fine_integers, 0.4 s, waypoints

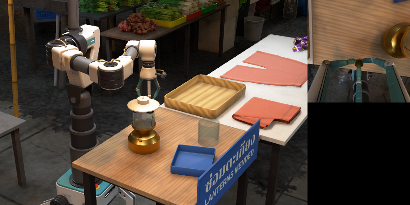R 385 21 127, -1 -1 -100, -50 -87 1, 22, tips 0 -16 199, 15 9 199, -15 9 199. Base. Camera 1297 -1847 1092, -39 82 -42, 90 43 0
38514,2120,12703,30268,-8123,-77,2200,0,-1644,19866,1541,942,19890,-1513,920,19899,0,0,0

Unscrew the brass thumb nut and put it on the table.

38134,2894,2788,30327,-8123,-45,721,0,-512,19499,-87,77,19295,40,-17,19304,-2,-7,-2
